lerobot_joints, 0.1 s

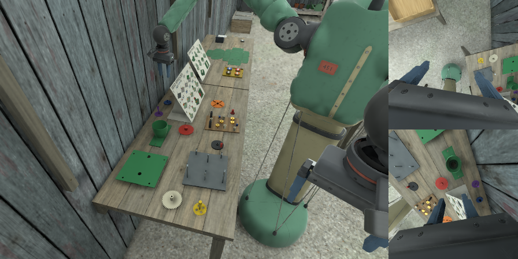R joints 26 121 -56 116 107 -56 -15, 407 -762 413, 0 0 -100, 26 -97 0, 40. L joints 101 37 -88 94 99 -98 57, 823 141 611, 0 0 -100, 0 -100 0, 110. Torso joints 910. Base. Camera 1099 82 944, -56 -50 -66, -67 74 2
{"right_j1.pos": 26.4, "right_j2.pos": 121.2, "right_j3.pos": -56.3, "right_j4.pos": 116.5, "right_j5.pos": 106.8, "right_j6.pos": -55.6, "right_j7.pos": -15.4, "right_grip.pos": 36, "left_j1.pos": 101.5, "left_j2.pos": 37.2, "left_j3.pos": -88.4, "left_j4.pos": 93.6, "left_j5.pos": 99.5, "left_j6.pos": -97.6, "left_j7.pos": 57.2, "left_grip.pos": 100, "t1.pos": 909.7, "forward.pos": 0.0, "left.pos": 0.0, "turn_left.pos": 0.0}

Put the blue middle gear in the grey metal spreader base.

{"right_j1.pos": 28.1, "right_j2.pos": 121.7, "right_j3.pos": -62.7, "right_j4.pos": 113.9, "right_j5.pos": 107.7, "right_j6.pos": -52.8, "right_j7.pos": -23.1, "right_grip.pos": 36, "left_j1.pos": 101.5, "left_j2.pos": 37.1, "left_j3.pos": -88.4, "left_j4.pos": 93.5, "left_j5.pos": 99.5, "left_j6.pos": -97.7, "left_j7.pos": 57.2, "left_grip.pos": 100, "t1.pos": 909.7, "forward.pos": 0.1, "left.pos": 0.0, "turn_left.pos": 0.0}
